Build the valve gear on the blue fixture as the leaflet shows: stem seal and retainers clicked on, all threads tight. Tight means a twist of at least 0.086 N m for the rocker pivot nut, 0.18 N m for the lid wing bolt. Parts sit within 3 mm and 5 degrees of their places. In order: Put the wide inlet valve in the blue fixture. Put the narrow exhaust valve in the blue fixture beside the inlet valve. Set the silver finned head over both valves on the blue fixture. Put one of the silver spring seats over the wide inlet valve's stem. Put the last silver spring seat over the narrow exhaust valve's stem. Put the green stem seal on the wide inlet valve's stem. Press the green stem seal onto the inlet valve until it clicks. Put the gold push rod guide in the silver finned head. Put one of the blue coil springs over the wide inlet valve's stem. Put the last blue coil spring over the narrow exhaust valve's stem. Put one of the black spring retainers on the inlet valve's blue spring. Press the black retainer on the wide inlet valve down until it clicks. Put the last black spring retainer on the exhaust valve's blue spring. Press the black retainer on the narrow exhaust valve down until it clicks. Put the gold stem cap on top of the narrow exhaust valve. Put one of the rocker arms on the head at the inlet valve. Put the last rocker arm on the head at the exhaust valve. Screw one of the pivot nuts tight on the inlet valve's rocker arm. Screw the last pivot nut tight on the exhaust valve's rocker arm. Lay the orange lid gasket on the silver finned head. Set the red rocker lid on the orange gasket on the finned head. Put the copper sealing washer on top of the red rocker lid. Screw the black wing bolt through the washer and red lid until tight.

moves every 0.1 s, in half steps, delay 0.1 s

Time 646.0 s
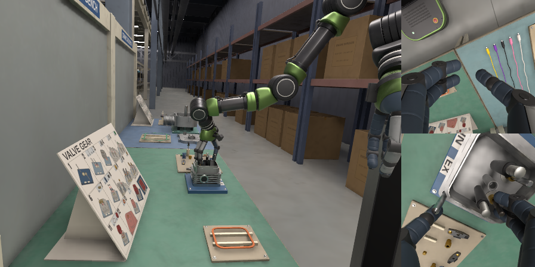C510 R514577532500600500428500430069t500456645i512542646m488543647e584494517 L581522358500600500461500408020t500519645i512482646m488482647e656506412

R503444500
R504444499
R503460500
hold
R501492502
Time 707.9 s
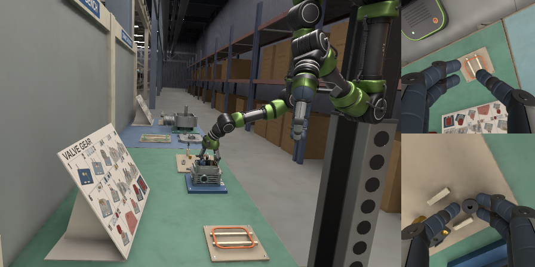C510 R519596570500600500593500462020t500481646i512518647m488518647e614506574 L566522416500600500462500408020t500519645i512482646m488482647e640506471

Rt500502499i500499499m500498499
Rt500503499i500498499m500498499
Rt500503498
hold
R504498502
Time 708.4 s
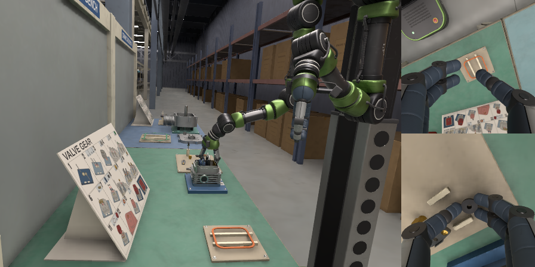C510 R519596570500600500593500462016t500483646i512516647m488515647e614506574 L566522416500600500462500408020t500519645i512482646m488482647e640506471

R504488502
R503474500
R500458500
R502458499
R503470500
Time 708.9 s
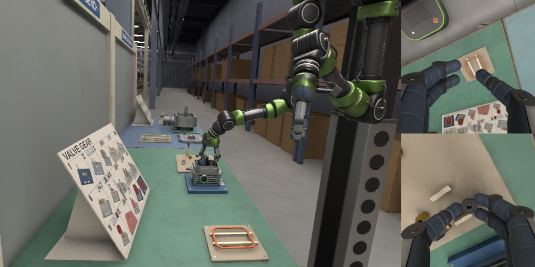C510 R519592570500600500593500462016t500483645i512516647m488515647e616506574 L566522416500600500462500408020t500519645i512482646m488482647e640506471

hold
hold
hold
R497472487500510500500
R495444467500522500500
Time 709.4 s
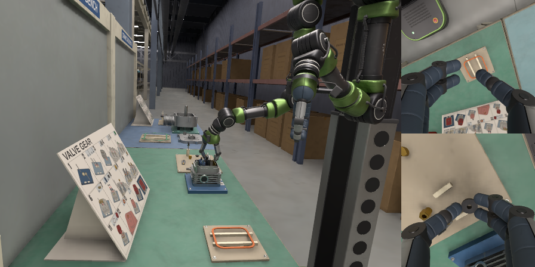C510 R519589570500600500593500462016t500483645i512516647m488515647e617506575 L566522416500600500462500408020t500519645i512482646m488482647e640506471

R487412434500544500500
R484400403500562500500
R476398375500580500500
R474402358500590500500
R471414348502598499500
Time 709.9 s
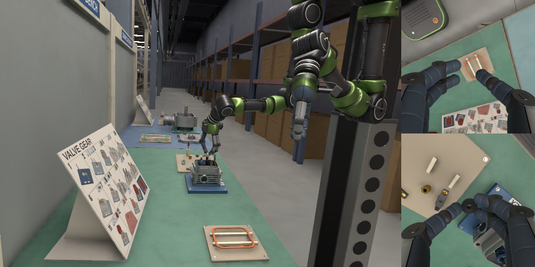C510 R516572554500600500573500431016t500483645i512516647m488515647e611506573 L567522416500600500462500408020t500519645i512482646m488482647e640506471

R471426342500602497500
R472452341500602497500
R475478349499596498500
R482514385502574499500
R489538427502548499500
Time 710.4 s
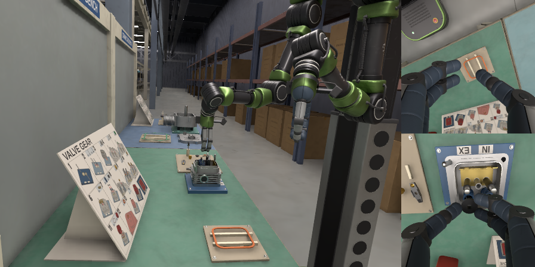C510 R510561522499600499512500401016t500483645i512516647m488515647e587499555 L566522416500600500462500408020t500519645i512482646m488482647e640506471

R497538466500524497500
hold
R502506499497504500500
hold
hold
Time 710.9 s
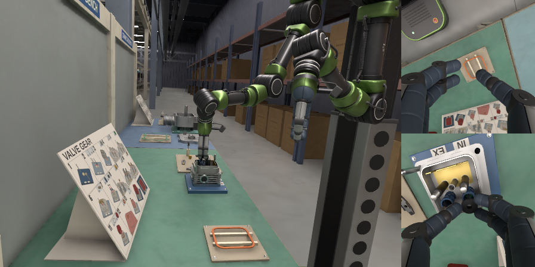C510 R509567515500600500496500400016t500483645i512516647m488515647e577493547 L566522416500600500462500408020t500519645i512482646m488482647e641506471

hold
R501508502
R503516503
R503522503
R503522503
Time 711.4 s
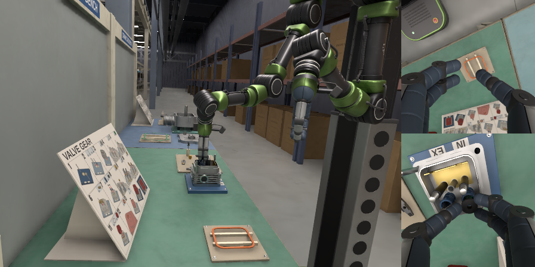C510 R509568515500600500496500400016t500483645i512516647m488515647e577493547 L566522416500600500462500408020t500519645i512482646m488482647e641506471

R503516503
hold
hold
hold
Rt500502500m500498499
Rt500501500i500499500m500499500
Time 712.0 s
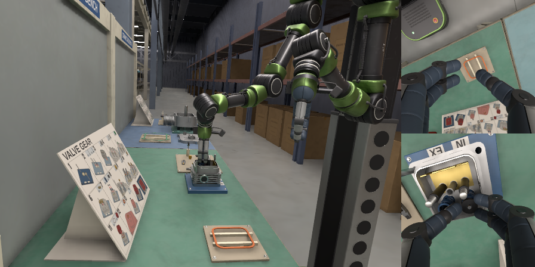C510 R509571515500600500496500400016t500483645i512516647m488515647e577493546 L566522416500600500462500408020t500519645i512482646m488482647e641506471

Rt500499500i500501500m500501500
Rt500498500i500502500m500503500
Rt500498500i500503500
hold
Ri500501500m500502500
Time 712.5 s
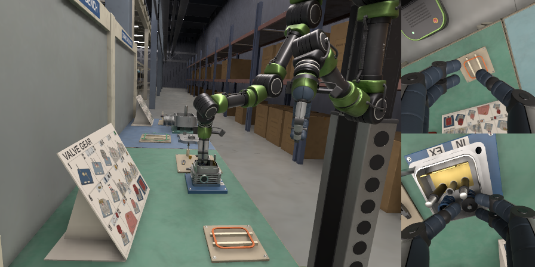C510 R509571515500600500496500400020t500481646i512518647m488517647e577493547 L566522416500600500462500408020t500519645i512482646m488482647e641506471

Rm500501500
R501498502
R503490503
R503482503500498500500
hold
R503490503
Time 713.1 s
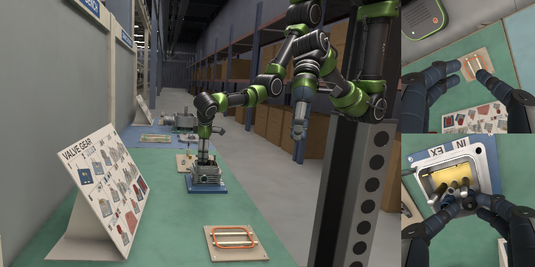C510 R509570516500600500496500400021t500480646i512519647m488519647e577493547 L566522416500600500462500408020t500519645i512482646m488482647e641506471

hold
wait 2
Rt500506500i500494500m500494500
hold
Rt500506500i500494500m500494500
Rt500506499i500494499m500494499
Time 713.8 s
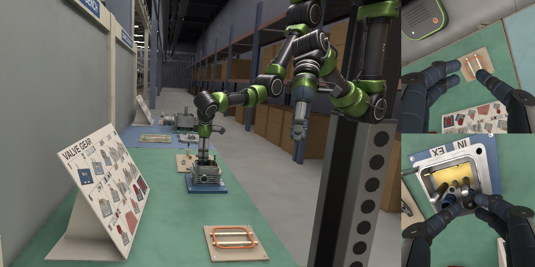C510 R509569516500600500496500400014t500484646i512515647m488515647e578493547 L566522416500600500462500408020t500519645i512482646m488482647e641506471

Rt500506500i500494500m500494500
Rt500506500i500494500m500494500
Rt500505500i500495500m500495500
Rt500502499i500498499m500498499
R503502503t500505498i500496498m500495498
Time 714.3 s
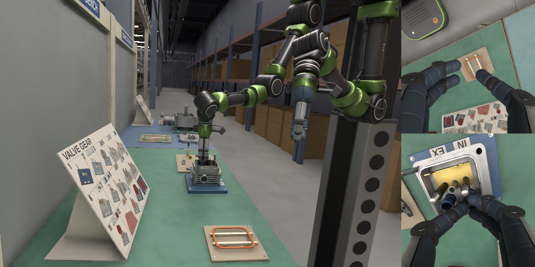C510 R509569516500600500496500400000t500493646i512507647m488507647e578493547 L566522416500600500462500408020t500519645i512482646m488482647e641506471

R501510502t500508496i500493497m500493497
R501518502t500510495i500492497m500492497
R501522502t500506497i500495498m500495498
R501522502t500503499i500498499m500498499
R504530502
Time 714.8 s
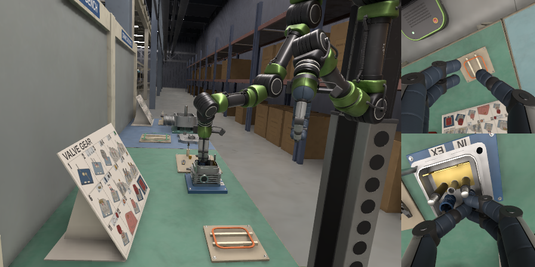C510 R509570516500600500496500400000t500496644i512504645m488503645e577493547 L567522416500600500462500408020t500519645i512482646m488482647e641505471

R504532502500500500500
hold
Ri500498500
R503530503
R503524503
R503514503
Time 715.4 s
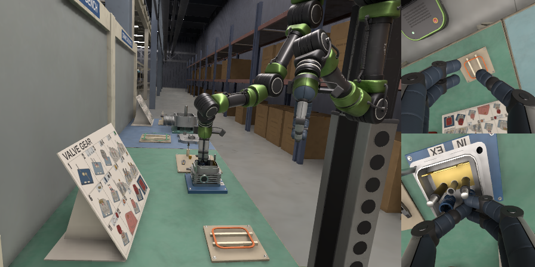C510 R509571516500600500496500400000t500496643i512504645m488504645e576492546 L567522417500600500462499408020t500519645i512482646m488482647e640505471

R503504503
R503494503
R503490500
R503490500
hold
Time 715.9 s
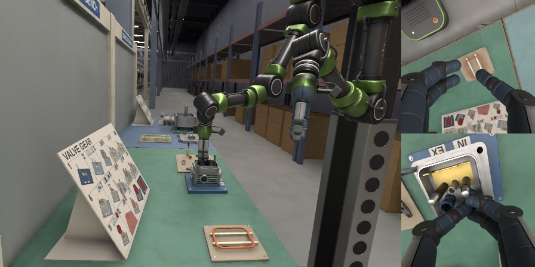C510 R509570516500600500496500400000t500496644i512504646m488504646e577493547 L566522416500600500462500408020t500519645i512482646m488482647e640506471

hold
hold
Rt500504498i500497499m500496499
Rt500505498i500496499
Rt500503499i500498499m500497499
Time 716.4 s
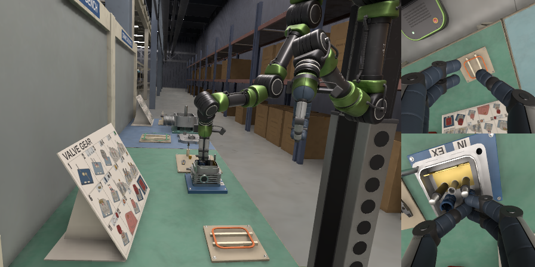C510 R510569516500600500497500400000t500496644i512504646m488504646e578493547 L567522416500600500462500408020t500519645i512482646m488482647e641506471

Rt500501499i500500499m500499499
Rt500493500i500506500m500506500
Rt500485501i500513501m500513501
Rt500484501i500515501m500515501
hold
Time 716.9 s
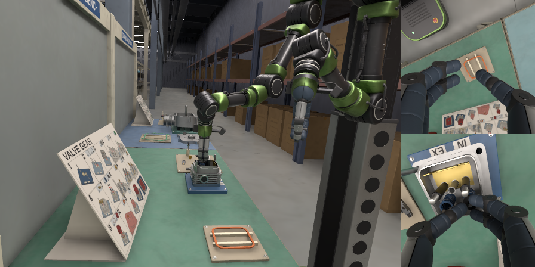C510 R510569516500600500496500400008t500487645i512512646m488512646e578493547 L566522416500600500462500408020t500519645i512482646m488482647e641506471

hold
hold
hold
R503502500
R503510500
R502516499
